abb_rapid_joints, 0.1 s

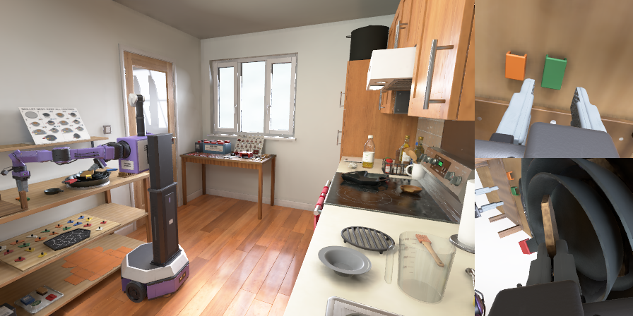R joints 100 29 65 105 -34 -15 40, 468 107 104, 8 86 -50, -5 -50 -87, 7. L joints 98 70 76 69 -53 -102 -65, 526 549 74, 0 0 -100, -100 9 0, 42. Torso joints 706. Base. Camera -1265 1535 574, 34 -92 -19, -94 -34 0
T_ROB_R: MoveAbsJ [99.5,28.8,64.6,104.9,-34.1,-14.6,39.6], vmax, fine, tool0;
T_ROB_R: g_MoveTo 6.9;
T_ROB_L: MoveAbsJ [98.0,70.4,75.6,69.2,-53.4,-102.0,-64.9], vmax, fine, tool0;
T_ROB_L: g_MoveTo 42.2;
Set_torso [705.9];
Set_base [0.0,0.0,0.0];

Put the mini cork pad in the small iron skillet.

T_ROB_R: g_MoveTo 27.9;
